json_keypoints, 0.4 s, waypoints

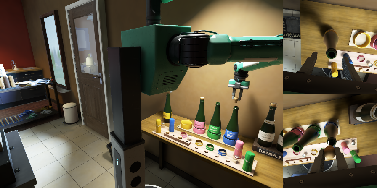R 631 -152 345, 0 1 -100, 29 -96 -1, 26. L 479 370 303, -1 0 -100, 24 -97 0, 61. Base. Camera -431 -683 700, 49 82 -30, 85 -52 -2
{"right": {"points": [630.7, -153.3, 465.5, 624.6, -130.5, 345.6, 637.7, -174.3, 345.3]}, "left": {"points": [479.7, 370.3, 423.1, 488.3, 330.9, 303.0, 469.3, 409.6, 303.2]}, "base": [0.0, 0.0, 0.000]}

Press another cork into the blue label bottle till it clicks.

{"right": {"points": [635.5, -156.4, 465.7, 632.7, -145.5, 345.8, 638.4, -164.7, 345.6]}, "left": {"points": [480.1, 369.5, 423.2, 488.7, 330.4, 303.1, 469.6, 409.0, 303.4]}, "base": [-0.1, 0.3, 0.000]}
